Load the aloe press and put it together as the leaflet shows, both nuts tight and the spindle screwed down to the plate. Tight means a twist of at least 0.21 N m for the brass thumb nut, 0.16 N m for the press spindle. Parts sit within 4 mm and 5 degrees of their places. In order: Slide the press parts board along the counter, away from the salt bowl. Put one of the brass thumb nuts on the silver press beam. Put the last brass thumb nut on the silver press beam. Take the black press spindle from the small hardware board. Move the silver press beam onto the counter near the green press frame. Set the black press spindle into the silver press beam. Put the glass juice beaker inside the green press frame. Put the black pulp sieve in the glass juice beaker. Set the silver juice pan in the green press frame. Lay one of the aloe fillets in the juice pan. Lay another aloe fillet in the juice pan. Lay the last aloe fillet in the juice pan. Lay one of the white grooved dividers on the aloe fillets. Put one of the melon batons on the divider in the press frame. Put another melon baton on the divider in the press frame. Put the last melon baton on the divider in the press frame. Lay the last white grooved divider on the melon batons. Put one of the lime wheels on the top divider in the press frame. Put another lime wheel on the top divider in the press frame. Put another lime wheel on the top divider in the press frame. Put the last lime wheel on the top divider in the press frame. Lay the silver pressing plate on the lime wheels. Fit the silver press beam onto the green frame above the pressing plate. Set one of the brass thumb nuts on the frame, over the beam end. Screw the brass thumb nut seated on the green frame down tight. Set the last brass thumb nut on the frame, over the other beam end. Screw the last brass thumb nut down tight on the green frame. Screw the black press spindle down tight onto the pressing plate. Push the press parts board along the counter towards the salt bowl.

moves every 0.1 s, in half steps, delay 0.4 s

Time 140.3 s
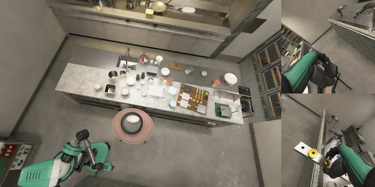C568 R402883101500600499586499450026t515527625i525568625m507568625r490543556l478542550e316863064 L434883185500600500402500522048t515487625i524424625m506425625r490457555l478458551e375817266

B541500518
Lt503477496i498511499m499512497 B543501518
B544501519
B544501519
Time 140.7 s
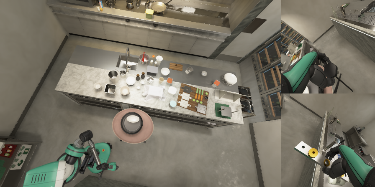C568 R417884100500600499588500453026t516527625i524568625m506568625r490543556l478542550e332863060 L446883185500600500402500518048t513487624i524424625m507425626r490457555l478458551e383817264

B544501520
B544501519
Rt503534486 B542501519
B540501517
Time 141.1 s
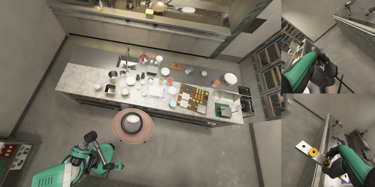C568 R437884100500600499591500458026t517527625i524568625m506568625r490543556l478542550e355863056 L462883186500600500401500513048t514487624i524423626m506425626r490457555l478458551e395817262

B537501516
B535501515
B531501514
B526500512
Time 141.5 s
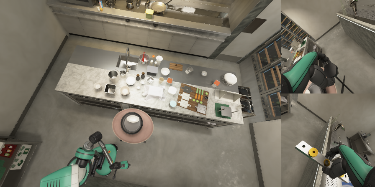C568 R458884101500600499593500463026t516527625i524568625m506568625r490543556l478542550e378863053 L479883189500600500400500508048t514487624i524423626m506425626r490457555l478458551e407817261

B521500509
B517500507
B512501505
hold
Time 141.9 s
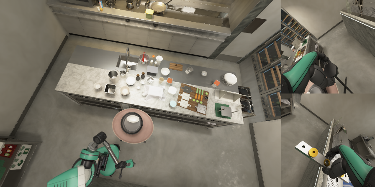C568 R474884102500600499594500466026t516527625i524568625m506568625r490543556l478542550e397863051 L491884191500600500400500504048t514487624i524423626m506425626r490457555l478458551e417817260

B502500501
B502499500
B504500500
B505500500
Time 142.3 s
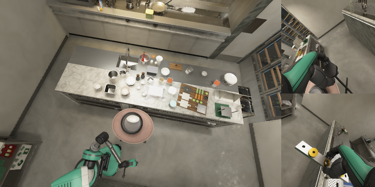C568 R484884104500600499595500469026t516527625i524568625m506568625r490543556l478542550e407863050 L499884193500600500400500501048t514487624i524423626m506425626r490457555l478458551e422817260

B507500500
B508500500
Rt502534486 B510500500
B512500500
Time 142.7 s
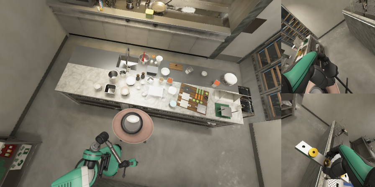C568 R484884104500600499595500469026t516527625i524568625m506568625r490543556l478542550e408863050 L499883193500600500400500501048t514487624i524423626m506425626r490457555l478458551e423817260

B514500500
B516500500
Lt503477496i498512498 B517500500
B519500500
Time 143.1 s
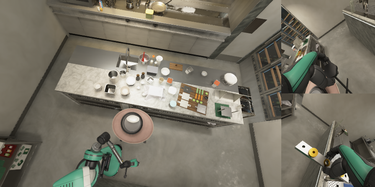C568 R488884103500600499595500469026t516527625i524568625m506568625r490543556l478542550e411863050 L502884192500600500400500501048t514487624i524423626m506425626r490457555l478458551e426817259

B521500500
B523500500
B524500500
B525500500
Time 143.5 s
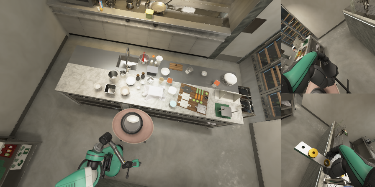C568 R493884103500600499595500469026t515527625i524568625m506568625r490543556l478542550e417863049 L507883191500600500400500501048t514487624i524423626m506425626r490457555l478458551e432817258

B527500500
B529500500
B530500500
B531500500
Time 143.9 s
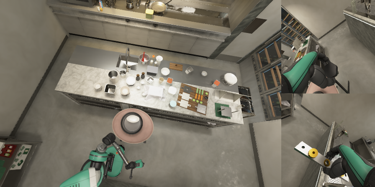C568 R503884101500600499595500469026t515527625i524568625m506568625r490543556l478542550e426863047 L517883190500600500400500501048t516487625i523423626m506425626r490457555l478458551e441817257

B533500500
Lt501477496i499512498 B534500500
B535500500
B536500500
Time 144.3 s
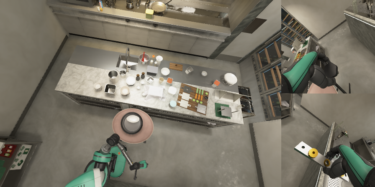C568 R514884099500600499595500469026t515527625i524568625m506568625r490543556l478542550e437863045 L528883188500600500400500501048t516487625i523423626m506425626r490457555l478458551e452817255

B538500500
B539500500
B540500500
B541500500
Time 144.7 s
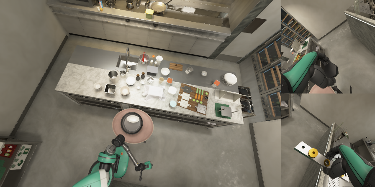C568 R527884097500600499595500469026t515527625i524568625m506568625r490543556l478542550e450863043 L542883186500600500400500501048t515487625i524423626m506425626r490457555l478458551e465817253

B542500500
Lt500477496 B543500500
B543500500
B544500500
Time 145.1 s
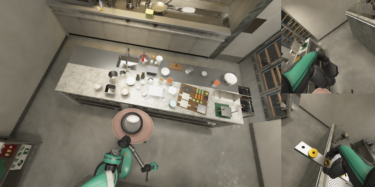C568 R542884094500600499595500469026t515527625i524568625m506568625r490543556l478542550e466863041 L557883183500600500400500501048t515487625i524423626m506425626r490457555l478458551e481817250

B545500500
Rt504534486m499484493 B546500500
B546500500
B547500500
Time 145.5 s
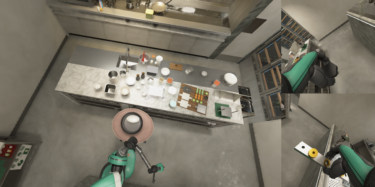C568 R559884092500600499595500469026t515527625i524568625m506568625r490543556l478542550e482863038 L574883181500600500400500501048t514487624i524423626m506425626r490457555l478458551e497817248

B548500500
B548500500
B548500500
B548500500
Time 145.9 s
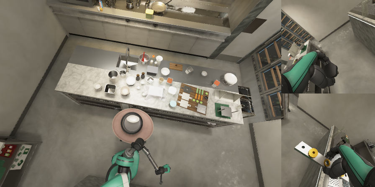C568 R577884089500600499595500469026t515527625i524568625m506568625r490543556l478542550e500863035 L592883178500600500400500501048t514487624i524423626m506425626r490457555l478458551e515817245

B549500501
B548500501
B549500500
B549500500
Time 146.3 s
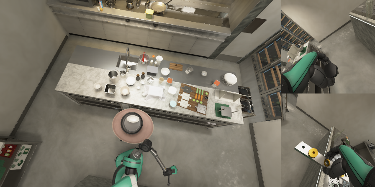C568 R596884086500600499595500469026t515527625i524568625m506568625r490543556l478542550e519863032 L611883174500600500400500501048t514487624i524423626m506425626r490457555l478458551e534817242

B549500500
B548500500
B548500500
B548500500
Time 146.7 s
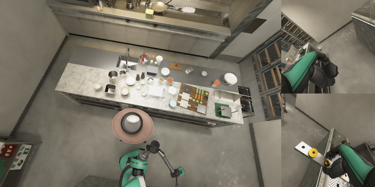C568 R616884083500600499595500469026t515527625i524568625m506568625r490543556l478542550e539863029 L630883172500600500400500501048t514487624i524423626m506425626r490457555l478458551e554817238

B548500500
B547500500
B547500500
B546500500
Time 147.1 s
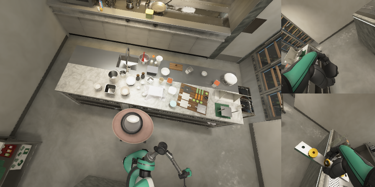C568 R635884079500600499595500469026t515527625i524568625m506568625r490543556l478542550e558863026 L649883168500600500400500501048t514487624i524423626m506425626r490457555l478458551e573817235

B546500500
B545500500
B545500500
B543500500
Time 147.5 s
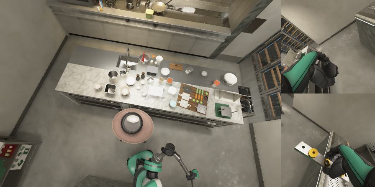C568 R654884076500600499595500469026t515527625i524568625m506568625r490543556l478542550e577863023 L668883165500600500400500501048t514487624i524423626m506425626r490457555l478458551e592817232

B543500500
B542500500
B541500500
B539500500
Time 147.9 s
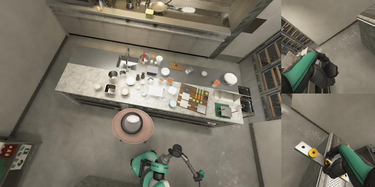C568 R669884074500600499595500469026t515527625i524568625m506568625r490543556l478542550e595863020 L684883163500600500400500501048t514487624i524423626m506425626r490457555l478458551e610817229

B539500500
Lt502477496m500512496 B538500500
B537500500
B535500500
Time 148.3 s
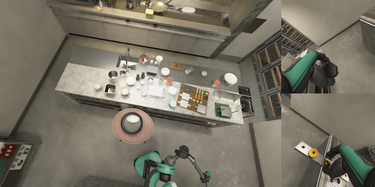C568 R689884071500600499595500469026t515527625i524568625m506568625r490543556l478542550e612863017 L703883160500600500400500501048t514487624i524423626m506425626r490457555l478458551e626817227

B534500500
B533500500
B532500500
B530500500
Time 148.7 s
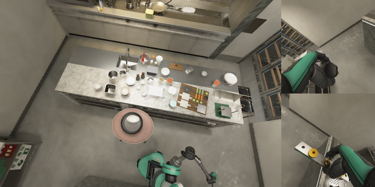C568 R704884068500600499595500469026t515527625i524568625m506568625r490543556l478542550e627863015 L718883157500600500400500501048t514487624i524424626m506425626r490457555l478458551e641817224

B528500500
B527500500
B525500500
B524500501
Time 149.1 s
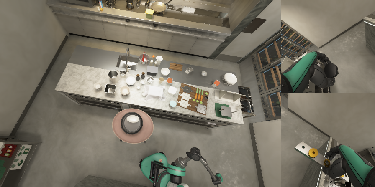C568 R715884066500600499595500469026t515527625i524568625m506568625r490543556l478542550e640863012 L730883155500600500400500501048t515487624i524424626m506425626r490457555l478458551e655817222

B522500501
B521500500
B519500499
B518500500
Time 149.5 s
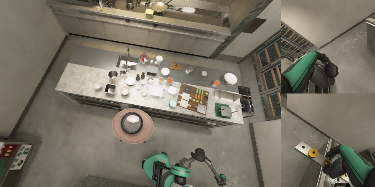C568 R728884064500600499595500469026t515527625i524568625m506568625r490543556l478542550e651863011 L742883153500600500400500501048t515487624i524424626m506425626r490457555l478458551e665817220

B516500500
B514500500
B512500500
B511500500
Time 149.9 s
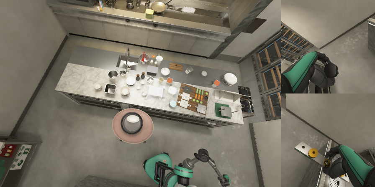C568 R736884063500600499595500469026t515527625i524568625m506568625r490543556l478542550e659863009 L750883152500600500400500501048t515487624i524424626m506425626r490457555l478458551e674817219

B509500500
B507500500
B505500500
B504500500
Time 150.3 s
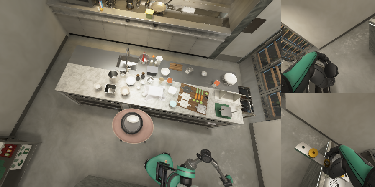C568 R742884062500600499595500469026t515527625i524568625m506568625r490543556l478542550e665863008 L756884151500600500400500501048t515487624i524424626m506425626r490457555l478458551e680817218

hold
B502500502
B505500507
B510499514
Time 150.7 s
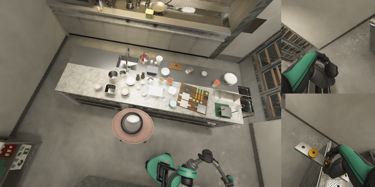C568 R745884062500600499595500469026t515527625i524568625m506568625r490543556l478542550e668863008 L759884151500600500400500501048t515487624i524424626m506425626r490457555l478458551e683817217

B515499520
B520498526
B524499531
B528498537
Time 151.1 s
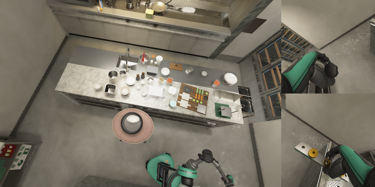C568 R746884062500600499595500470026t515527625i524568625m506568625r490543556l478542550e670863008 L760883151500600500400500500048t515487624i524424626m506425626r490457555l478458551e683817218

B532498542
B536498547
B539499550
B541498553
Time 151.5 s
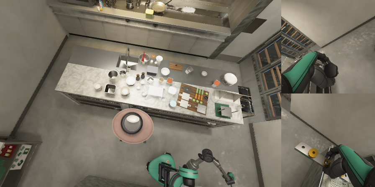C568 R757884068500600499597500476026t515527625i524568625m506568625r490543556l478542550e685863009 L765883158500600500400500493048t515487624i524424626m506425626r490457555l478458551e684817219

B543498556
Rt505534486i497482494 B544498558
B545498559
B545498559
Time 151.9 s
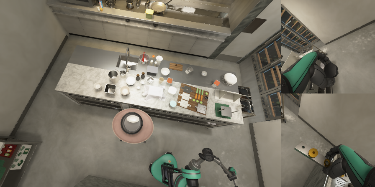C568 R777884081500600499599500489026t515527625i524568625m506568625r490543556l478542550e713863013 L773883171500600500402500481048t515487624i524424626m506425626r490457555l478458551e686817222

B545499559
B544499558
B543498556
B541498553
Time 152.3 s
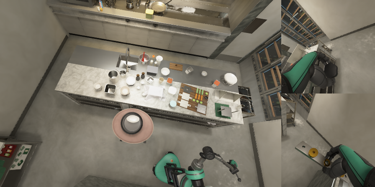C568 R800884101500600499600500505026t516527625i523568625m506568625r490543556l478542550e747863024 L782883189500600500406500465048t515487624i524424626m506425626r490457555l478458551e687817225

B538498550
B535498546
B532498542
B528498537
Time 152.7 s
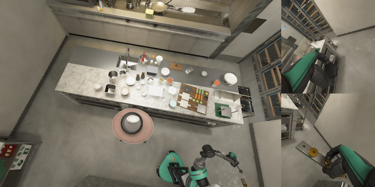C568 R817884122500600499598500519026t516527625i523568625m506567625r490543556l478542550e780863040 L787883207500600500412500452048t515487624i524424626m506425626r490457555l478458551e687817229

Rt502534486 B524499532
B520499526
B515499519
B510499513
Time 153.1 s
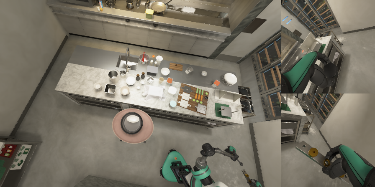C568 R831884144500600499595500532026t516527625i523568625m506567625r490543556l478542550e804863057 L789884224500600500419500441048t515487624i524424626m506425626r490457555l478458551e688817232

B505499507
hold
hold
hold
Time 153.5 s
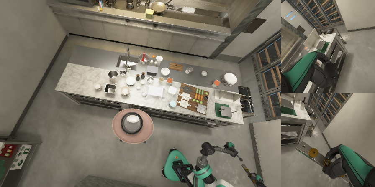C568 R838884159500600499592500540026t515527625i523568625m506568625r490543556l478542550e817863068 L790884235500600500425500434048t515487624i524424626m506425626r490457555l478458551e688817234

hold
hold
hold
hold
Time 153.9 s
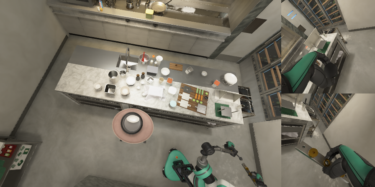C568 R839884161500600499591500542026t515527625i523568625m506568625r490543556l478542550e819863070 L789883236500600500426500433048t515487624i524424626m506425626r490457555l478458551e687817234

hold
R496502515500490500500 L481498508e479518516
R494512538500478500500 L461498524e456536532
R490522564500464500500 L438500544500502500500e428550536
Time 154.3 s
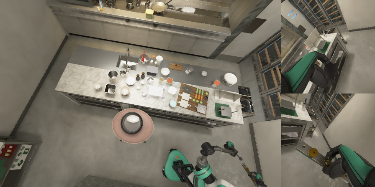C568 R839884162500600499591500542026t515527625i523568625m506568625r490543556l478542550e819863070 L789883237500600500426500433048t515487624i524424626m506425626r490457555l478458551e688817234

R488526580500456500500 L421498558
R487530588500450500500 L408500564500502500500
R486532588502448499500 L402500565500502500500
R486532588503448501500 L399500565
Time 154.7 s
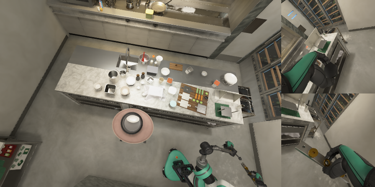C568 R839885164500600499588500548026t515527625i523568625m506568625r490543556l478542550e819864072 L786883238500600500426500433048t515487624i524424626m506425626r490457555l478458551e684820237

R488532587503448501500 L401498564499502503500
R490530583503450501500e502512557 L407498559499504503500
R492528578502454499500 L417500555e488700518
R490526576502456499500 L420502553501504502500e508678502
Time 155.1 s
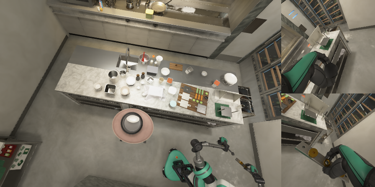C568 R836892181500600499568501574026t515527625i523568625m506568625r490543556l478542550e821867081 L769883251501600500425501434048t515487624i524424626m506425626r490457555l478458551e664835242

R490528579503454501500 L417504555
R492524568503458501500 L426502547501500504500
R493518550503468501500 L444500535
R496506529502482499500 L466498520
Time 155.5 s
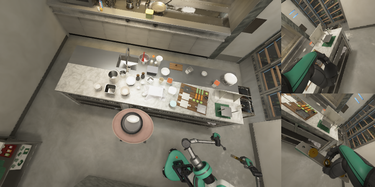C568 R834898198500600499539501592026t515527625i523568625m506568625r490543556l478542550e822870093 L751883263502600500423501436048t515487624i524424626m506425626r490457555l478458551e653870247

R496500512502492499500t502534486m500485494
hold
hold
L499498498
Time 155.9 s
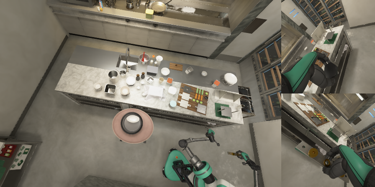C568 R833904212500600499512501599026t515527625i523568625m506568625r490543556l478542550e820873106 L737884272501600500423501436048t515487624i524424626m506425626r490457555l478458551e654891244

hold
B503499502
B508498504
B515496507
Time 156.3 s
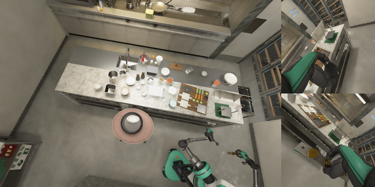C568 R832905213500600500508500600026t514527625i523568625m507568625r490543556l478542550e819874108 L735884273500600500423500436048t515487624i524424626m506425626r490457555l478458551e654892244

B520494510
B526493513
B530492515
R503498501 B535491518
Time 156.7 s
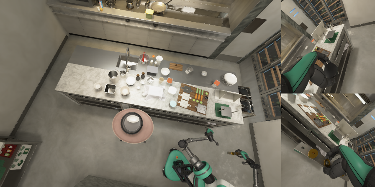C568 R832904214501600500508500600026t514527625i523568625m507568625r490543556l478542550e821874109 L735883274500600500423500436048t515487624i524424626m506425626r490457555l478458551e655892244

B538490520
B541489521
B542488521
Rt505534486m499484493 B544488523
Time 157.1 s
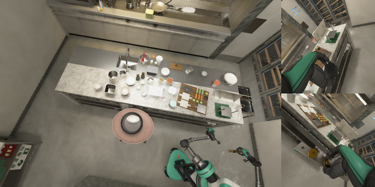C568 R840905221501600500505500600026t514527625i523568625m507568625r490543556l478542550e831874115 L740884278500600500425500433048t515487624i524424626m506425626r490457555l478458551e661892245

B544489523
B544489523
B542489521
B540489520
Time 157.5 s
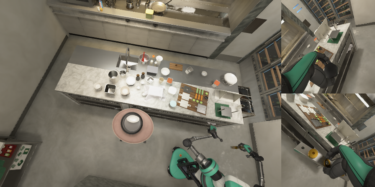C568 R850905234501600500499500600026t514527625i523568625m507568625r490543556l478542550e848874127 L748884284500600500429500429048t515487624i524424626m506425626r490457555l478458551e670892247

B537490519
B534491517
B529492515
B524493512
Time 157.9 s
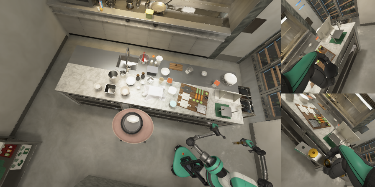C568 R861905248500600500493500600026t515527625i523568625m506568625r490543556l478542550e865874142 L756884292500600500434500425048t515487624i524424626m506425626r490457555l478458551e680892250

B519495510
B513497507
B506498504
B503498502
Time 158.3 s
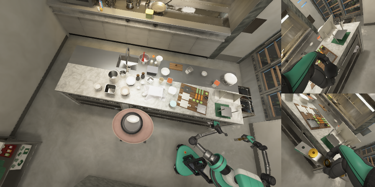C568 R869905260500600500488500599026t515527625i523568625m506568625r490543556l478542550e878874153 L762884299500600500438500422048t515487624i524424626m506425626r490457555l478458551e688892253

B506497503
B512494506
B518490509
B524487513
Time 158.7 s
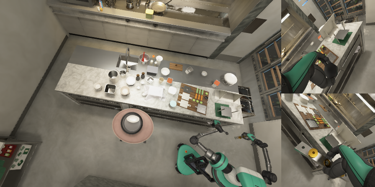C568 R872905265500600500486500599026t515527625i523568625m506568625r490543556l478542550e883874159 L764884302500600500439500421048t515487624i524424626m506425626r490457555l478458551e691892254

B529485516
B533483518
B537481520
B540479522
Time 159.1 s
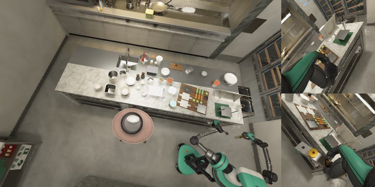C568 R873904266501600500484500599026t515527625i523568625m506568625r490543556l478542550e888874162 L763883301501600500440501420048t515487624i524424626m506425626r490457555l478458551e695892254

B542478523
B543477524
B544477524
B543478523
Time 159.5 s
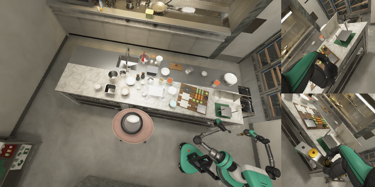C568 R883905277500600500479500598026t515527625i523568625m506568625r490543556l478542550e901874172 L772884306500600500444500417048t515487624i524424626m506425626r490457555l478458551e704892255

B541479522
B538480521
B534482519
B529485516
